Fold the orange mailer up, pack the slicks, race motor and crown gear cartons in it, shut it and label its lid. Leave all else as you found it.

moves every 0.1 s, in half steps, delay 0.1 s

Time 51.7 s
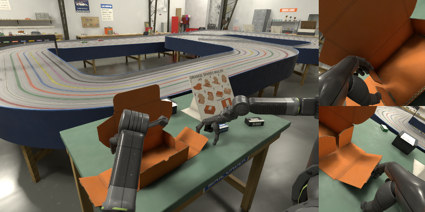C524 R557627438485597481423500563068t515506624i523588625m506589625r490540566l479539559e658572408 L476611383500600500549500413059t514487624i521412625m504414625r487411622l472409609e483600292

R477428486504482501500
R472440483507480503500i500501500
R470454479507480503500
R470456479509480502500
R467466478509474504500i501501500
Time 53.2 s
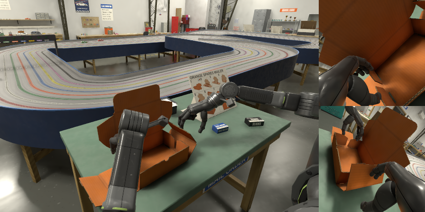C524 R536607427476597491403475495068t515505624i524589625m506588625r490540566l479539559e644573413 L476611383500600500549500413060t514487624i521412625m504414625r487411622l472409609e483600292

R471506487504474511500
R471506489502474512500i501500500
R473508489500474510500
R471508489500472510500i500499500
R469508488500472510500
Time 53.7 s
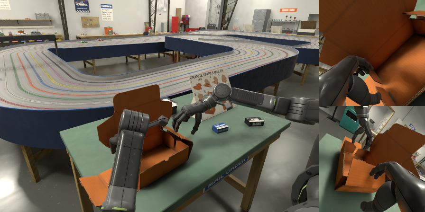C524 R528608424468594485410465473069t515505624i525589625m506588625r490540566l479539559e636579412 L476611383500600500549500413060t514487624i521412625m504414625r487411622l472409609e483600292

R462510485500470512500
R453514481500466512500
R448518475500464512500i500498500
R446518474500464510500
R462512481500474508500i499499500
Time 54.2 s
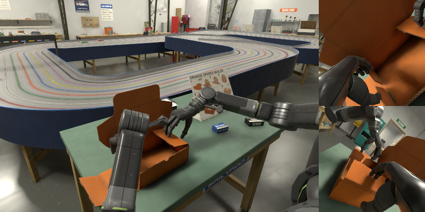C524 R516612418464589473428455447067t515505624i524588625m506588625r490540566l479539559e618584411 L476611383500600500549500413060t514488624i521412625m504414625r487411622l472409609e483600292

Ri499501500m500501501
R498500498m500501501
hold
hold
hold
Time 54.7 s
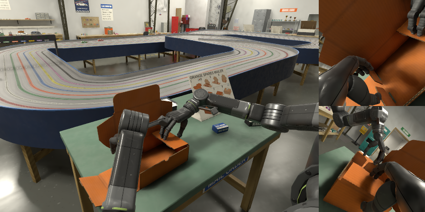C524 R515612418464589472430454445068t515505624i523588625m506589625r490540566l479539559e614585410 L476611383500600500549500413060t514488624i521412625m504414624r487411622l472409609e483600292

R500508498508498488500t500506500i500494500m500494500
R499514496516496477500t500512500i500488500m500489500e488472512
R499516496521496471500t500512500i500488500m500488500
R499516496523498471500t500501500i500488500m500488500
R499516496523500471500t500504500i500499500m500498499
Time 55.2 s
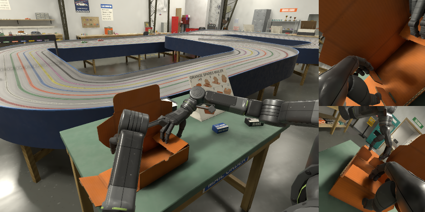C524 R516616418480597484425474439048t515514624i523576625m506579626r490540566l479539559e611579413 L476611383500600500549500413060t514488624i521412625m504414624r487411622l472409609e483600292

R497516496521500473500t500505500i500501500r500500498l500500499
R500514500520500476500t500509499i500498499m500498499
R500510500516500479500r500500498l500501498
R502506500511500486500i500495500
R502504502508500490500t501505500i500496500m500497500r500501499
